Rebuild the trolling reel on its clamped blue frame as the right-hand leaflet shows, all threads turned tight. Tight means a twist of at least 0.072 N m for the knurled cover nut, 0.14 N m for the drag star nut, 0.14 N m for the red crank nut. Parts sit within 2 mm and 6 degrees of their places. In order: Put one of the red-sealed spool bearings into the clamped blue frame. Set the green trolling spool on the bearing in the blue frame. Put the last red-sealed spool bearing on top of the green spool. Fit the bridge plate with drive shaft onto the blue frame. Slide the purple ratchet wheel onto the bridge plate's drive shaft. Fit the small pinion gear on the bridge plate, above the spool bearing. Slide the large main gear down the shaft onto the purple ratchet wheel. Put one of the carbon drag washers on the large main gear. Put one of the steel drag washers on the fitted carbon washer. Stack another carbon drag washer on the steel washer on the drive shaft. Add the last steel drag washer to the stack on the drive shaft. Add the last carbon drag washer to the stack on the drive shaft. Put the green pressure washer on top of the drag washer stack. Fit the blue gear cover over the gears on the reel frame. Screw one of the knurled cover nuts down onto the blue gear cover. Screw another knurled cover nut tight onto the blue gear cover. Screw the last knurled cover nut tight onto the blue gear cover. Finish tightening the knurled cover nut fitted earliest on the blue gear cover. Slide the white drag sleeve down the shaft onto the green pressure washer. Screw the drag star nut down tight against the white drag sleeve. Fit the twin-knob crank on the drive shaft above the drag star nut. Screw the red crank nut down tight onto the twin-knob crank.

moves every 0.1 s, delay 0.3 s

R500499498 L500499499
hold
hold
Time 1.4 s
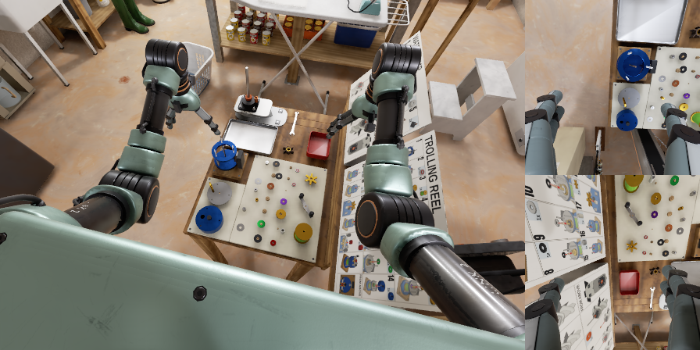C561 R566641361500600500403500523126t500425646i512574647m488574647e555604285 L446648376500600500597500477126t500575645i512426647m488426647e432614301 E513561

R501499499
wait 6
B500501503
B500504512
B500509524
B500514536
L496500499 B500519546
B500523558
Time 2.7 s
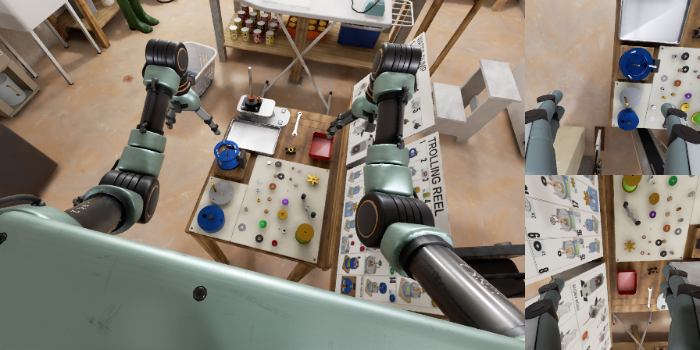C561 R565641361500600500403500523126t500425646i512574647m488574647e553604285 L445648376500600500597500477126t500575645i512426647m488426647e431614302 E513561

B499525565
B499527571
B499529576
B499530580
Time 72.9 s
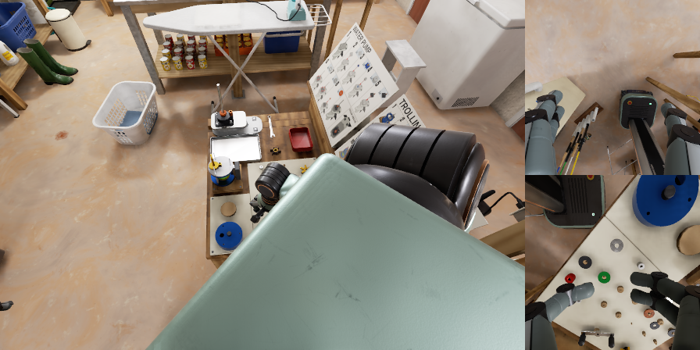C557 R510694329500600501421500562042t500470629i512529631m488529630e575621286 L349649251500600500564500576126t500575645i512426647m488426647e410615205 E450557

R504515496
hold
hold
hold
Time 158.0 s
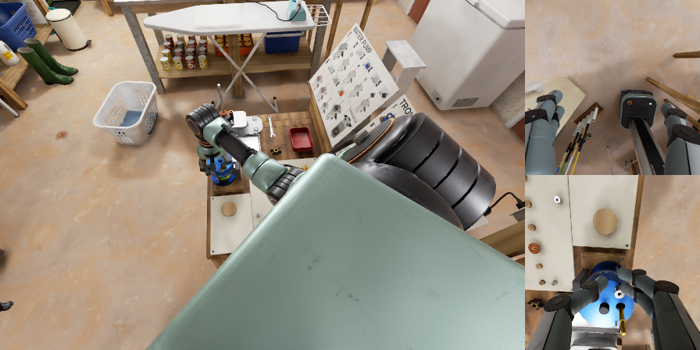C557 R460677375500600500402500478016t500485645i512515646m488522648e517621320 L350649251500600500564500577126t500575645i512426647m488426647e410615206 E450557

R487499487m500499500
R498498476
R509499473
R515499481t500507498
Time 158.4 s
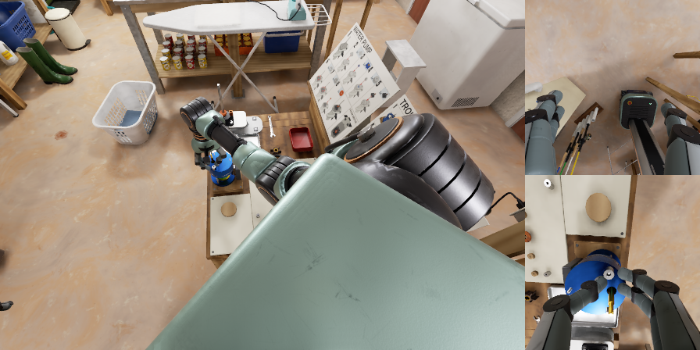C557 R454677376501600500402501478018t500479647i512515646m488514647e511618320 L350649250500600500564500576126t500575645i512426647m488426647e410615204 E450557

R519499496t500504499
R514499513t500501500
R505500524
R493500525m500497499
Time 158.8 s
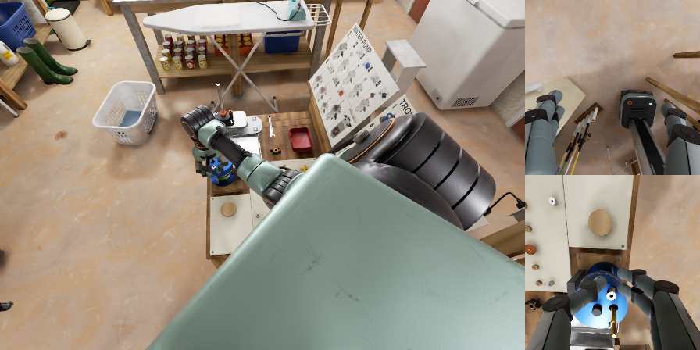C557 R459677371500600500402500478013t500484645i512515646m488514647e517623317 L350649251500600500564500577126t500575645i512426647m488426647e410615205 E450557

R486500518m500492497
R483499502m500495498
R487499487m500499500
R498498476
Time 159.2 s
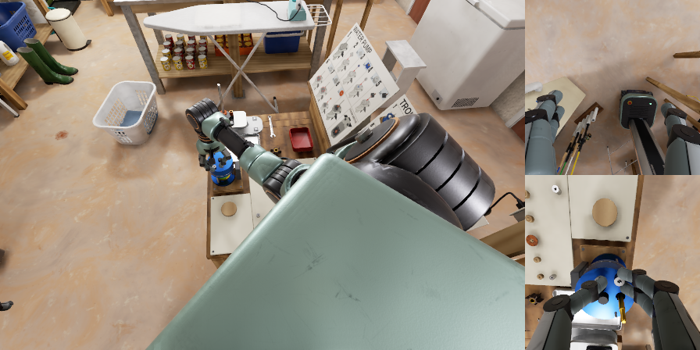C557 R456678379500600500402500478013t500484645i512515647m488515646e513618322 L350649251500600500564500576126t500575645i512426647m488426647e410615205 E450557

R508498473
R515499481t500507498
R519499497
R514500513t500501500
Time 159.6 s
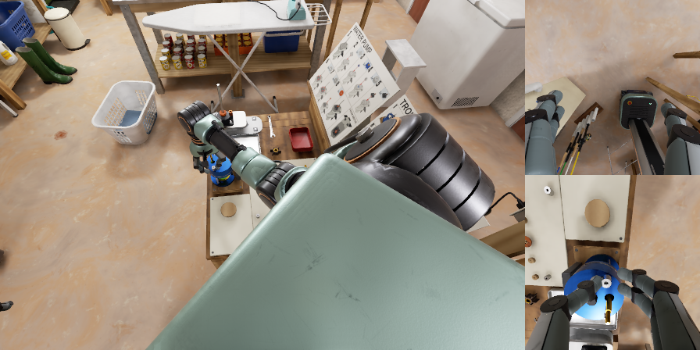C557 R455677371500600500402500478016t500482646i512515646m488514647e513621316 L350649250500600500564500576126t500575645i512426647m488426647e410615204 E450557

R505500523
R493500525
R486500519m500492498
R483499502m500495498
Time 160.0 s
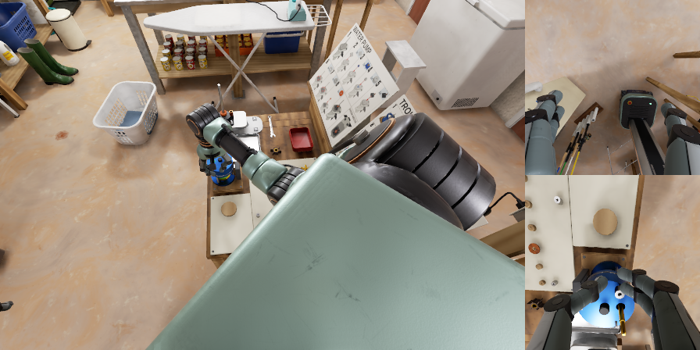C557 R460677375500600500402500478016t500485645i512515646m488521648e517621320 L350649251500600500564500576126t500575645i512426647m488426647e410615206 E450557

R488499487m500498500
R498498477m500501500
R508499473m500501500
R515499481t500506498m500501500
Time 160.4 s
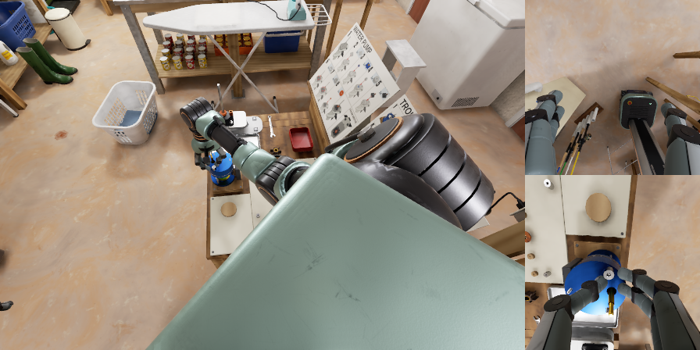C557 R454678377500600500402500478015t500482646i512515646m488514646e511618320 L350649250500600500564500576126t500575645i512426647m488426647e410615204 E450557

R519499496
R514499513
R505500522
R494500521
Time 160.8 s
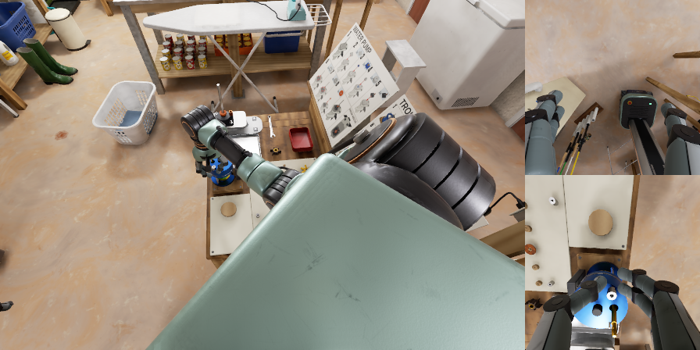C557 R459677371500600500402500478013t500484645i512515646m488514646e517623317 L350649251500600500564500577126t500575645i512426647m488426647e410615205 E450557

R489500514m500491498
R490499504
hold
Rm500500501
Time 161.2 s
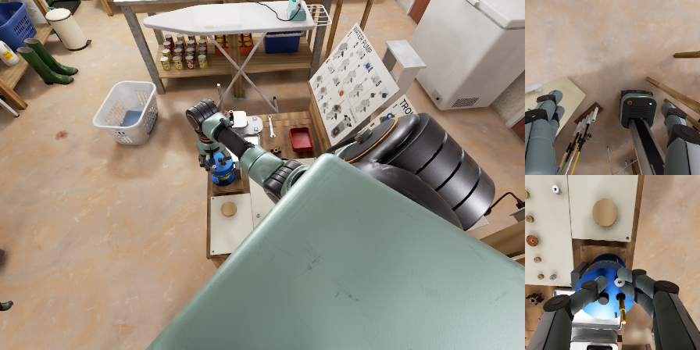C557 R458678377500600499402500478013t500485645i512515647m488515647e514619321 L350649251500600500564500576126t500575645i512426647m488426647e410615205 E450557

Rm500501500
hold
hold
R493499495
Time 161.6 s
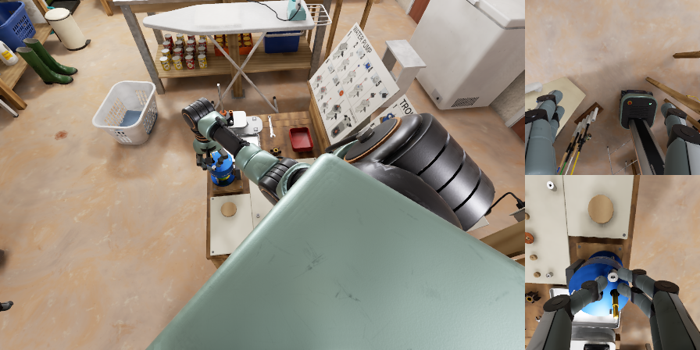C557 R457678378500600500402500478012t500485645i512515646m488514647e513619321 L350649251500600500564500576126t500575645i512426647m488426647e410615205 E450557

R489499489
R496499481
R506499476
R514499483t500507498
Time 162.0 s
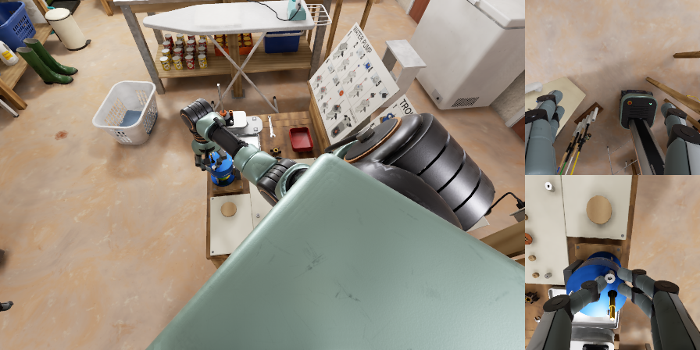C557 R454678376500600500402501478017t500480646i512515646m488514646e511619320 L350649250500600500564500576126t500575645i512426647m488426647e410615204 E450557

R519499498
R515499513t500501500
R505500523
R493499525t500499500
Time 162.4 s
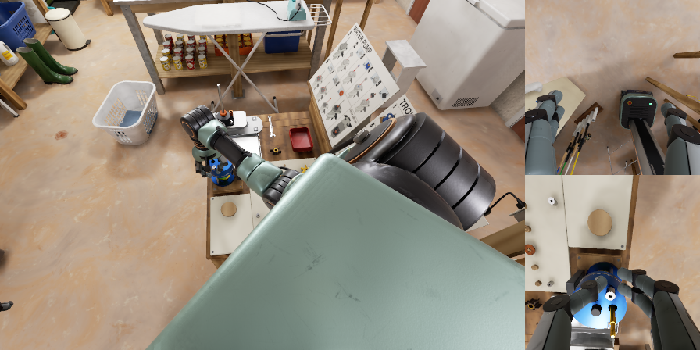C557 R460678372500600500402500478013t500485645i512515646m488515647e517623317 L350649251500600500564500576126t500575645i512426647m488426647e410615205 E450557

R486500519m500492498
R482499502
R487499488
R498499477m500500501
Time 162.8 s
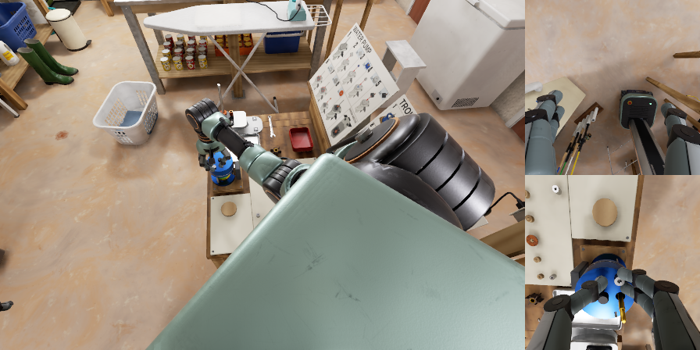C557 R457678378500600500402500478014t500484645i512515647m488515647e513619322 L350649251500600500564500576126t500575645i512426647m488426647e410615205 E450557

R509499472m500501500
R516499480t500508498
R519499496t500505499
R514499513t500501500
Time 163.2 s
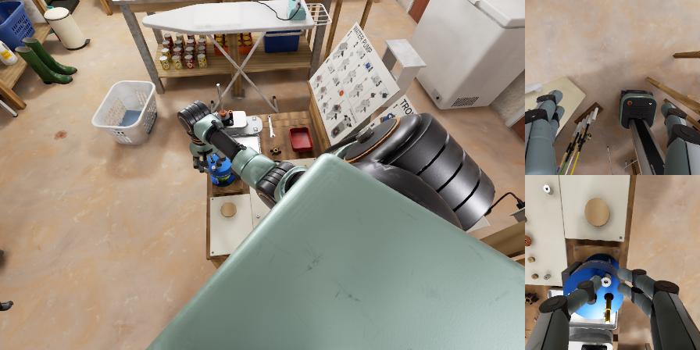C557 R455678371500600500402500478016t500481646i512515646m488514647e513621316 L350649250500600500564500576126t500575645i512426647m488426647e410615204 E450557

R504500523
R493500525m500497499
R486500518m500491498
R483498502
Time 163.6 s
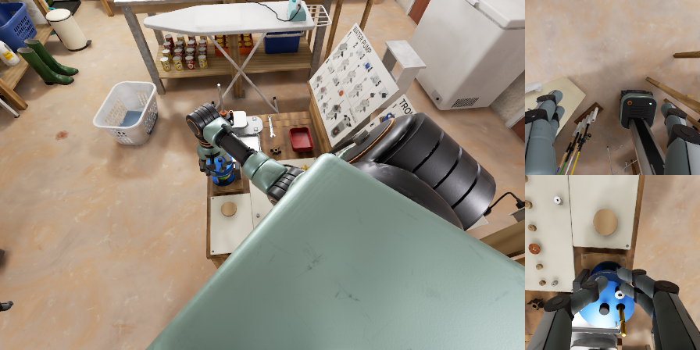C557 R460678377500600500402500478015t500485645i512515646m488521648e517621320 L350649251500600500564500576126t500575645i512426647m488426647e410615206 E450557

R486499488i500499500m500499500
R498499477
R508499472
R515499480t500507498
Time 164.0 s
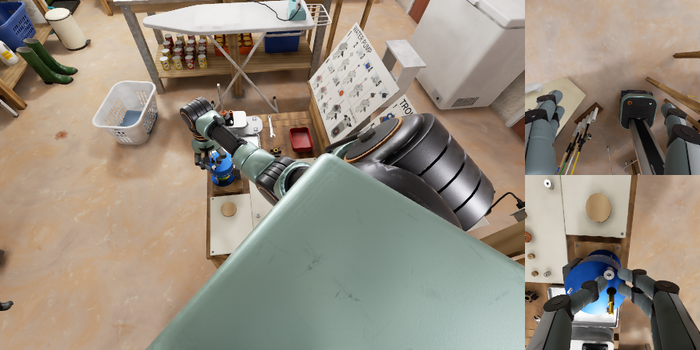C557 R454678377500600500402501478015t500481646i512515647m488514646e511618320 L350649250500600500564500576126t500575645i512426647m488426647e410615204 E450557

R519499496
R514500513t500501500
R505500523
R494499522m500498500
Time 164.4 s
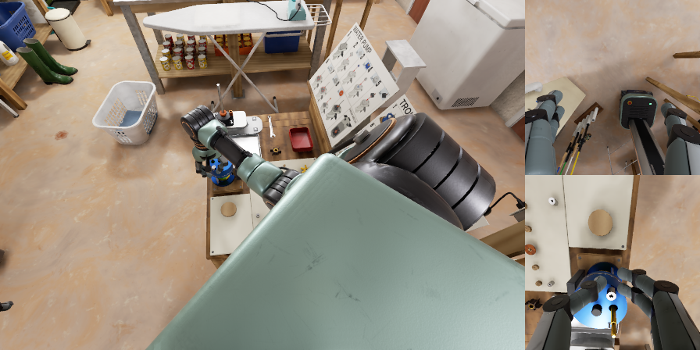C557 R459677371500600500402500478012t500485645i512515647m488514646e517623317 L350649251500600500564500577126t500575645i512426647m488426647e410615205 E450557

R489500514m500492498
R492500501
R499499495
R504499491
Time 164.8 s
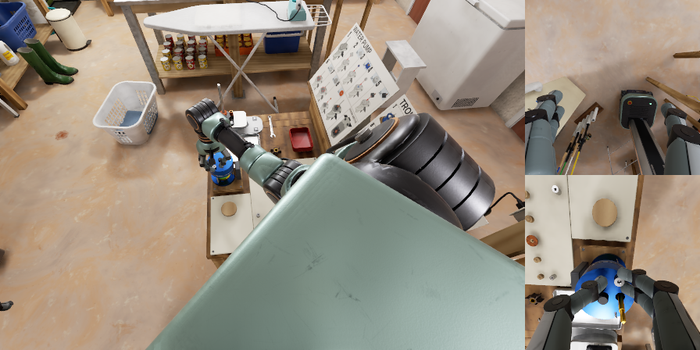C557 R458678377500600500402500478013t500485645i512515647m488515647e514619321 L350649251500600500564500576126t500575645i512426647m488426647e410615205 E450557

R505499492m500501500
R503499495
hold
Rm500499500
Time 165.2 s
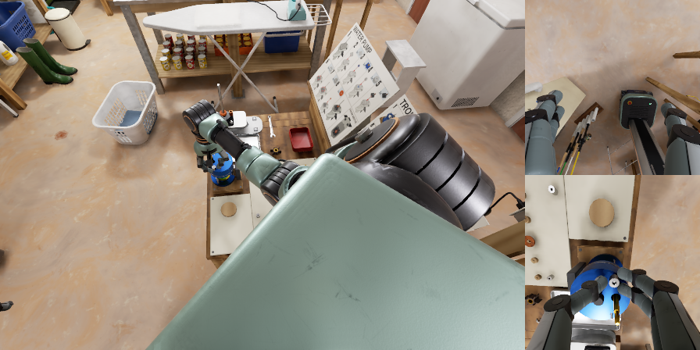C557 R458678375500600500402500478013t500485645i512515647m488514646e515620319 L350649251500600500564500576126t500575645i512426647m488426647e410615205 E450557

hold
R501498499t500495500i500504500m500503500
R501491499t500494500i500505500m500505500
R503484498
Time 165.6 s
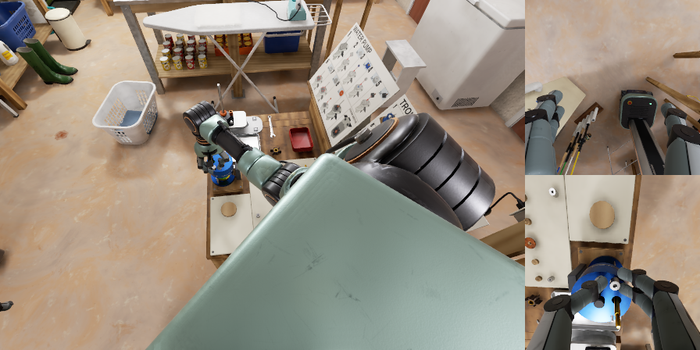C557 R458678375500600500402500478013t500485645i512515647m488515647e515621319 L350649250500600500564500576126t500575645i512426647m488426647e410615205 E450557

R509484493
R518491486500501500500
R530502477
R539512471500501500500
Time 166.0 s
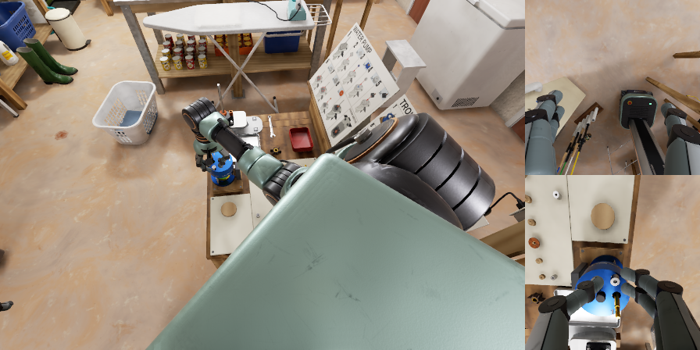C557 R459673374500600500402500478023t500479646i512519647m488520647e517621318 L350649250500600500564500576126t500575645i512426647m488426647e410615205 E450557

R545521466500501500500
R544525467500502500500
R543531467
R539533470499502500500
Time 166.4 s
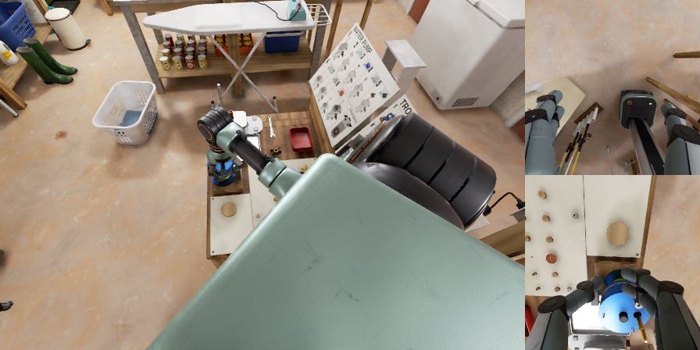C557 R476679361500600501402500480024t500479645i512520647m488520647e534627310 L350649250500600500564500576126t500575645i512426647m488426647e410615205 E450557

R535538472
R530540476500501500500
R520535484
R510525492
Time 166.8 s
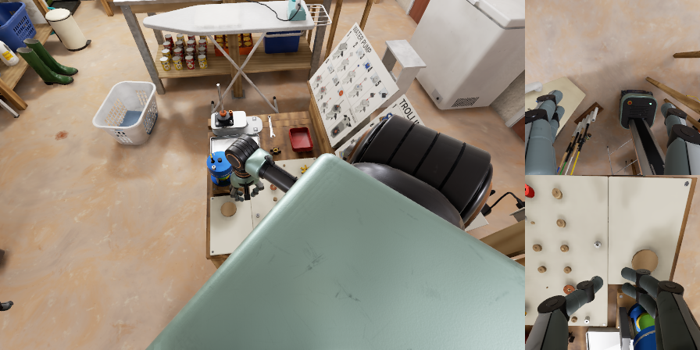C557 R490692350500600500402500482024t500479645i512520647m488520647e551628300 L350649251500600500564500576126t500575645i512426647m488426647e410615205 E450557

R504514497
hold
hold
hold
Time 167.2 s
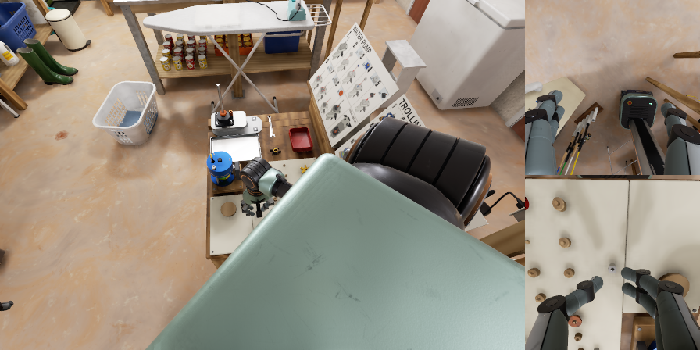C557 R495703346500600500402500483024t500479645i512520647m488520647e555628295 L350649251500600500564500576126t500575645i512426647m488426647e410615205 E450557

R501504499
R501510499
R501512499
R500510499
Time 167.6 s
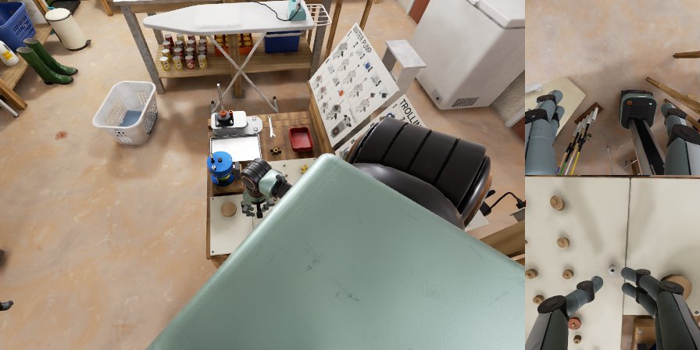C557 R495704346500600500402500483024t500479645i512520647m488520647e554628295 L350649251500600500564500576126t500575645i512426647m488426647e410615205 E450557

R500507500
R501504500
hold
hold
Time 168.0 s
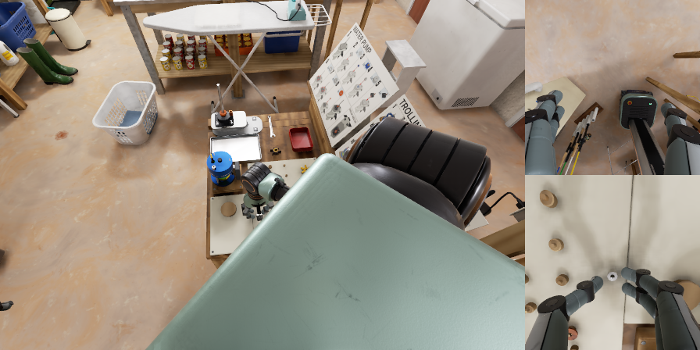C557 R495709346500600500401500483024t500479645i512520647m488520647e553629295 L350649251500600500564500576126t500575645i512426647m488426647e410615205 E450557

R501499499
hold
Rt500504500i500495500m500496500
Rt500505500m500495500
Rt500505500i500495500m500495500
Rt500505500i500494500m500495500
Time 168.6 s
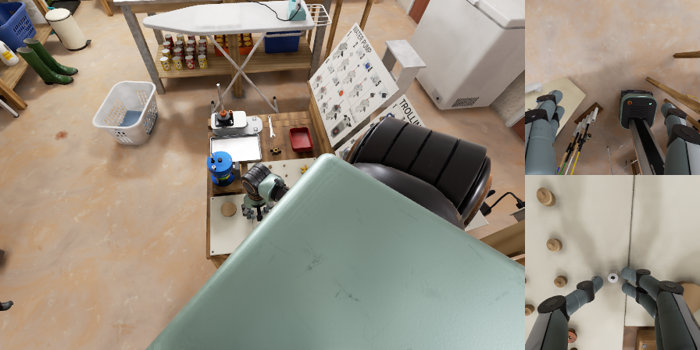C557 R495709346500600500402500483020t500481645i512518647m488518647e553629295 L350649251500600500564500576126t500575645i512426647m488426647e410615205 E450557

Rt500505500i500494500m500495500
Rt500505500i500494500m500495500
Rt500503500i500497500m500495500
Rt500499500i500499499m500495500
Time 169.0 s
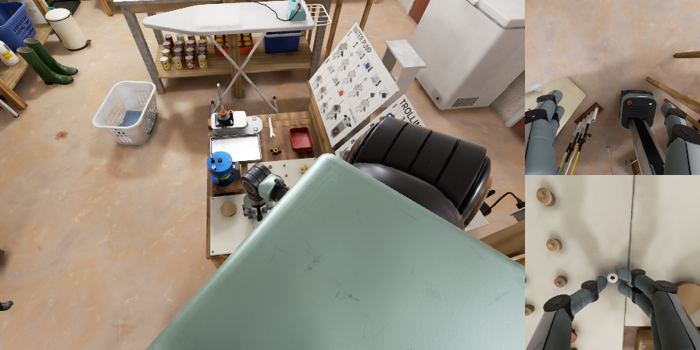C557 R495709346500600500402500483010t500486646i512512647m488513647e553629295 L350649251500600500564500576126t500575645i512426647m488426647e410615205 E450557

Rm500495500
Rt500502499i500497499m500499500
Rt500507498i500495499m500498499
Rt500508497i500494498m500498498
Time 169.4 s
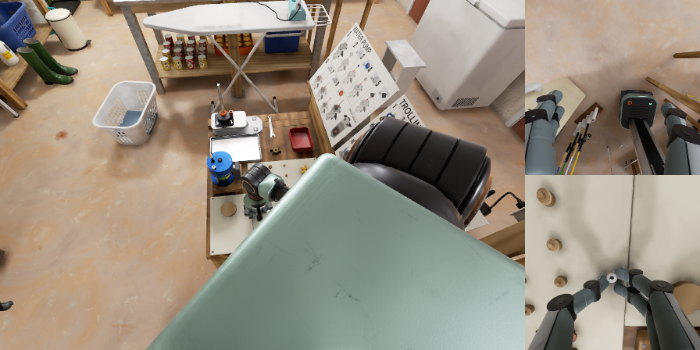C557 R495709346500600500402500483006t500486646i512511647m488508647e553629295 L350649251500600500564500576126t500575645i512426647m488426647e410615205 E450557

Ri500494498
Rt500505498i500493497
R501498499
R501492500
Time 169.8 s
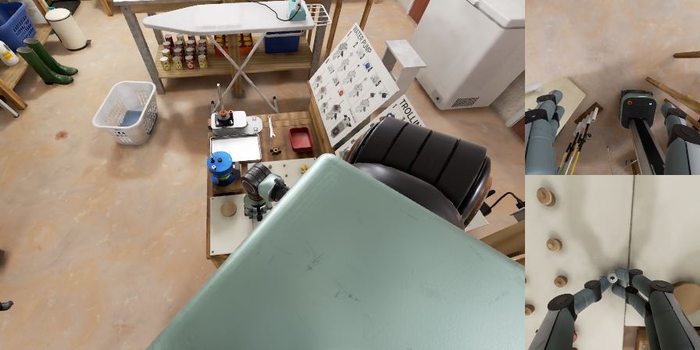C557 R495709346500600500402500483002t500489645i512511647m488505645e553629295 L350649251500600500564500576126t500575645i512426647m488426647e410615205 E450557

R500485501
R496475505500501500500
R491466510500502500500
R484460519500502500500
